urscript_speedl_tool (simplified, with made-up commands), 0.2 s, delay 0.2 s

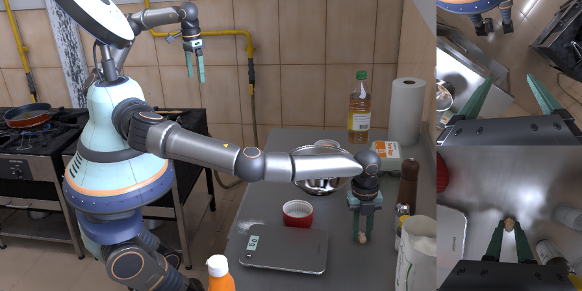R 315 785 938, 1 100 1, 100 -1 -6, 22. L -126 486 1522, 0 100 0, -49 0 87, 80. Camera 799, -4 45 89, 100 9 0

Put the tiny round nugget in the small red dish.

right: speedl(in_tool([0.022, -0.028, -0.085, 0.00, 0.00, 0.00]), a=5)
right: rq_move(191)
left: speedl(in_tool([0.000, 0.000, 0.000, 0.00, 0.00, 0.00]), a=5)
left: rq_move(0)
